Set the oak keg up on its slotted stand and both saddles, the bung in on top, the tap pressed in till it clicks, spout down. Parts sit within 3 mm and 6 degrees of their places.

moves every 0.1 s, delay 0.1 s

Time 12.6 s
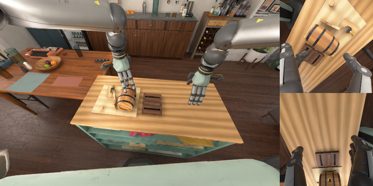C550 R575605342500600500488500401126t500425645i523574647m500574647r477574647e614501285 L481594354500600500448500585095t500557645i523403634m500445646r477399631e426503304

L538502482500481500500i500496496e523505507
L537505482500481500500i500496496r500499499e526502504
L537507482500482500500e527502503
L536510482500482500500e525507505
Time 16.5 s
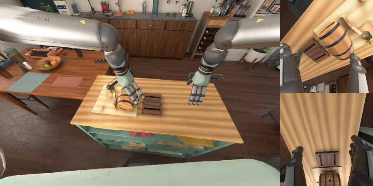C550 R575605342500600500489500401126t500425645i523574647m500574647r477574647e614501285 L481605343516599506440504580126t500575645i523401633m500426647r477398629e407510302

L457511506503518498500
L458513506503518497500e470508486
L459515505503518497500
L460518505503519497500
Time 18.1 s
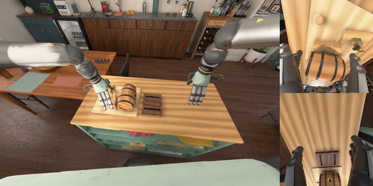C550 R575605342500600500488500401126t500425645i523574647m500574647r477574647e614501285 L452623348526597504485500599126t500576645i523401633m500426647r477398629e386523294

hold
hold
hold
L504512500500501499500
L509523500500502499500
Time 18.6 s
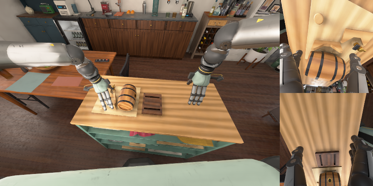C550 R575605342500600500489500401126t500425645i523574647m500574647r477574647e614501285 L453623348526597504485500599126t500576645i523401633m500426647r477398629e386524295

L509525500
L506518500
L502510499
hold
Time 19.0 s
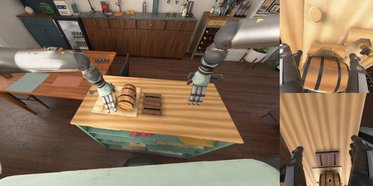C550 R575605342500600500489500401126t500425645i523574647m500574647r477574647e614501285 L456633348526596503487500599126t500576645i523401633m500426647r477398629e389529299

L500500499
L500499499
hold
hold
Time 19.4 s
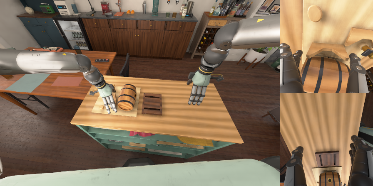C550 R575605342500600500488500401126t500425645i523574647m500574647r477574647e614501285 L456633349526596503487500599126t500576645i523401633m500426647r477398629e389529299

Lt500497500m500504500
L499499498500500499500t500493500m500507500
Lt500490500m500510500
Lt500490499m500510500
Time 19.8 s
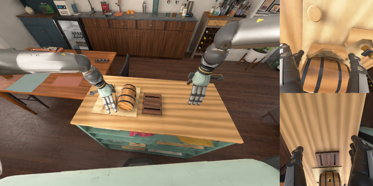C550 R575605342500600500489500401126t500425645i523574647m500574647r477574647e614501285 L456633349527596503487500599119t500569646i523401633m500433647r477398629e388529298

Lt500491499m500511500
Lt500492500m500504500
Lt500498500m500501500
Lt500498502i500498498m500511502r500502502
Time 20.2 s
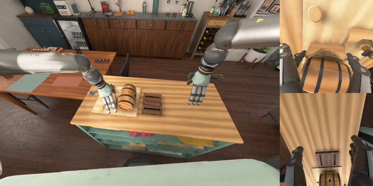C550 R575605342500600500489500401126t500425645i523574647m500574647r477574647e614501285 L456633348527596503487500599107t500563645i523401633m500438646r477398629e388529298

Lt500493503i500501501m500523502r500505504
Lt500487503i500504503m500530501r500506505
L500496499t500484503i500506504m500525501r500506505
L500491498t500480502i500506504m500527500r500506505
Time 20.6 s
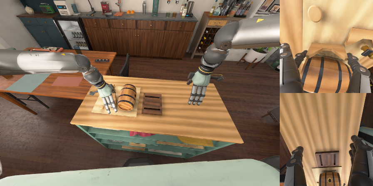C550 R575605342500600500489500401126t500425645i523574647m500574647r477574647e614501285 L456633348527596503487500599105t500565646i523405636m500442647r477403633e388529298

L499483493i500507504r500507505
L498478487i500507504r500507505
L497475485t500482502i500507504r500507504
L497477486i500507504m500529500r500507504e495486490
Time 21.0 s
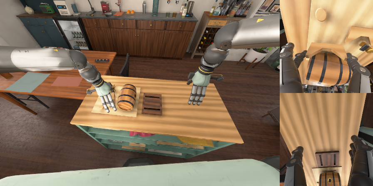C550 R575605342500600500489500401126t500425645i523574647m500574647r477574647e614501285 L456626345527596503487500599104t500563646i523412640m500441647r477409638e386526295

L498486491i500507504r500507504
L500495496i500507504r500507504
L500499499r500507504
hold
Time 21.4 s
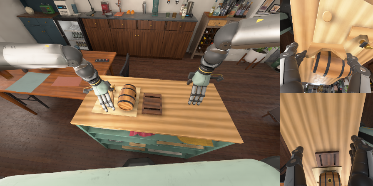C550 R575605342500600500488500401126t500425645i523574647m500574647r477574647e614501285 L455621342527596503487500599104t500563646i523421645m500442647r477418643e384522292

hold
hold
L503479498500492500500
L507459498500484500500
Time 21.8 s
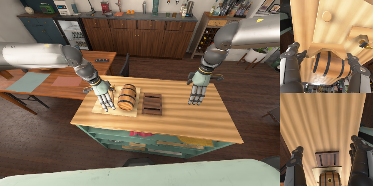C550 R575605342500600500489500401126t500425645i523574647m500574647r477574647e614501285 L456617342527596504482501598104t500564646i523422645m500442647r477421645e384521291

L514453497500481500500
L522458495499481500500
L531464496499481501500e521479507
L538472496500481501500e528479512
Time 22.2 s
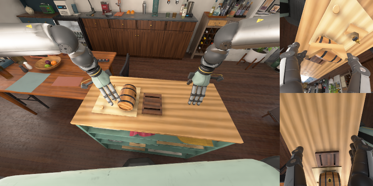C550 R575605342500600500488500401126t500425645i523574647m500574647r477574647e614501286 L465599341524596511455501589104t500564646i523422645m500442647r477421645e388512291

L544481495500481500500e533484516
L547488494500481500500e538488520
L548496493500481500500e543492522
L548503494500481500500e545495522
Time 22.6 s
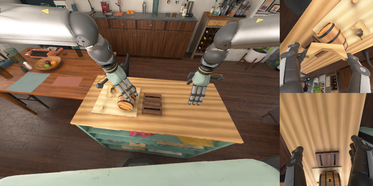C550 R575605342500600500488500401126t500425645i523574647m500574647r477574647e614501285 L484594339520597517432501573104t500564646i523422645m500442647r477421645e403506298

L547509494500481500500
L544513494500482500500
L544519494501482499500
L540523494501481499500
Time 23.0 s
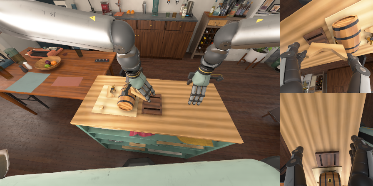C550 R575605342500600500488500401126t500425645i523574647m500574647r477574647e613501285 L504600337514597521414501551104t500564646i523422645m500442647r477421645e425508307

L537528494500481500500e551516514
L532532495500482500500e549518511
L526537496501482500500e543524510
L519540497501482499500e536528509
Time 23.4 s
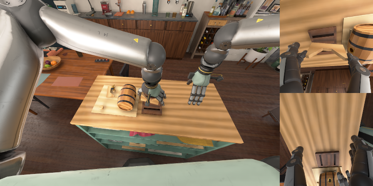C550 R574605342500600500488500401126t500425645i523574647m500574647r477574647e613501285 L519615335507597524403501525104t500564646i523422645m500442647r477421645e446516312

L510538498500487499500e525527507
L502530499500493500500
L499516499501497500500
L499505499501499499500
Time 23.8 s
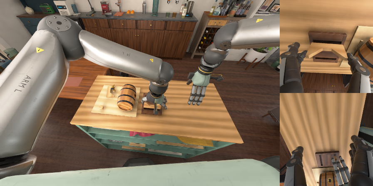C550 R574605342500600500488500401126t500425645i523574647m500574647r477574647e613501285 L521628335503597525401501511104t500564646i523422645m500442647r477421645e453524314

L499500498
L499499498
hold
hold
hold
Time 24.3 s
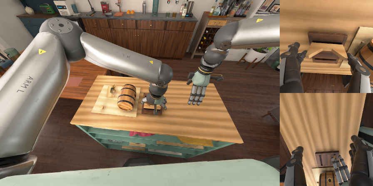C550 R574605342500600500488500401126t500425645i523574647m500574647r477574647e613501285 L522628335504597525401501511104t500564646i523422645m500442647r477421645e453525314

hold
L498499499
hold
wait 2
L499501498500500502500
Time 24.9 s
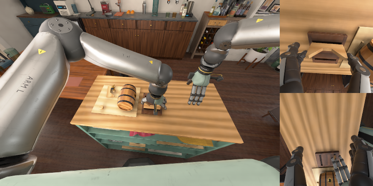C550 R574605342500600500489500401126t500425645i523574647m500574647r477574647e613501285 L521628335504597525401501511104t500564646i523422645m500442647r477421645e453525314

L499504498500500504500
L500505498500500504500
L500505498
L501503498
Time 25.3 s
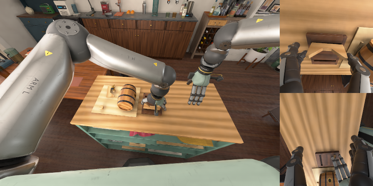C550 R574605342500600500488500401126t500425645i523574647m500574647r477574647e613501285 L521630335499597524401497511104t500564646i523422645m500442647r477421645e456526314

L501502499
L499502499500500498500
L497503499500500495500
L496505499
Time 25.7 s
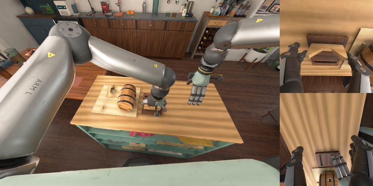C550 R574605342500600500489500401126t500425645i523574647m500574647r477574647e613501286 L522632335503597524401500511104t500564646i523422645m500442647r477421645e454527315

L497506499500500498500
L498504499
hold
hold
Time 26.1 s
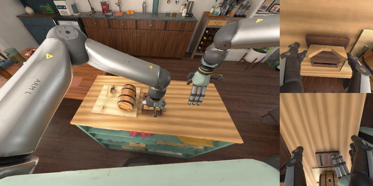C550 R574605342500600500489500401126t500425645i523574647m500574647r477574647e613501285 L521634335504597524401502511104t500564646i523422645m500442647r477421645e453528315

hold
L499500499t500486502m500521501r500501500
Lt500495501m500507501
Lt500501500m500499500r500499500
Lr500499500
Lt500501500
Lt500501500m500500501
L499499499t500503501m500498501
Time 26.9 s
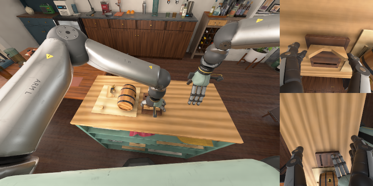C550 R574605342500600500489500401126t500425645i523574647m500574647r477574647e613501285 L521634335504597524401501511110t500567645i523422645m500439647r477421645e453529315

Lt500504501i500492496m500492500r500493496
Lt500507500i500486492m500491500r500487492
Lt500507499i500483489m500490499r500483489
Li500484489m500493499
Li500488491r500489492
